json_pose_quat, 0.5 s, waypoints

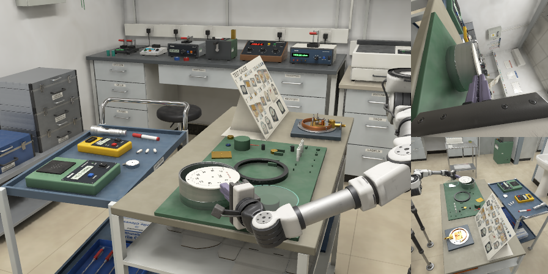R 682 390 92, 69 -72 0, 1 0 100, 2. Base. Camera 342 1399 632, 34 -87 -35, -93 -36 -2
{"arm": {"position": [0.682, 0.390, 0.092], "rotation": [0.655, 0.656, 0.268, 0.262], "gripper": 0.002}, "base": [0.000, 0.000, 0.000]}

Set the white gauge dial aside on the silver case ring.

{"arm": {"position": [0.682, 0.390, 0.088], "rotation": [0.656, 0.656, 0.268, 0.261], "gripper": 0.000}}
